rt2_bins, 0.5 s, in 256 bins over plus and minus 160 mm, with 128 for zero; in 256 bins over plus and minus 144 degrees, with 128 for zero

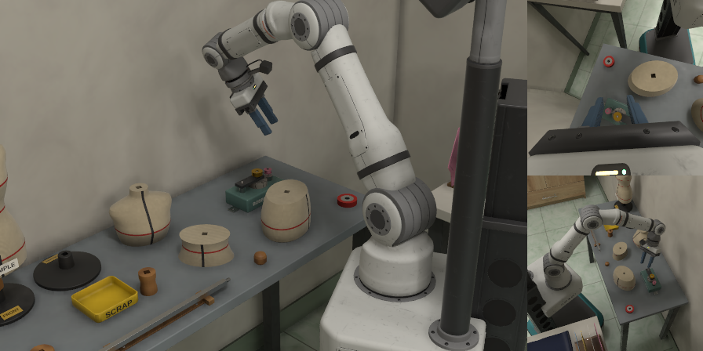R 448 -352 231, -47 -17 -87, -2 98 -18, 42. Base. Camera -138 1316 984, 30 -84 -45, -94 -33 -2

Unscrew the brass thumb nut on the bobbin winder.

0 156 114 103 130 117 113 159 128 128 128
